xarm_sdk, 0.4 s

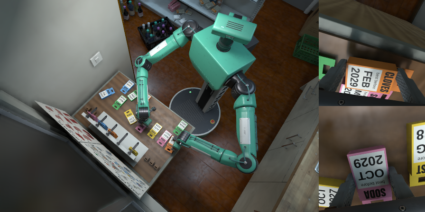R 614 12 41, 7 3 -100, -33 94 0, 55. L 498 261 51, 13 -10 -99, 88 48 7, 84. Base. Camera 745 407 1441, -20 -30 -93, -85 53 1
right.set_servo_cartesian([614.3, 11.6, 41.1, 179.9, 4.3, -160.9])
right.set_gripper_position(425)
left.set_servo_cartesian([498.2, 261.3, 51.0, 176.1, 8.8, 117.9])
left.set_gripper_position(649)
base.move(0.0, 0.0, 0.0)

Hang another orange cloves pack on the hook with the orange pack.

right.set_servo_cartesian([642.6, -28.1, 92.9, 179.9, 22.9, -161.2])
right.set_gripper_position(403)
left.set_servo_cartesian([512.1, 220.5, 127.6, 157.7, 12.0, 111.8])
left.set_gripper_position(628)
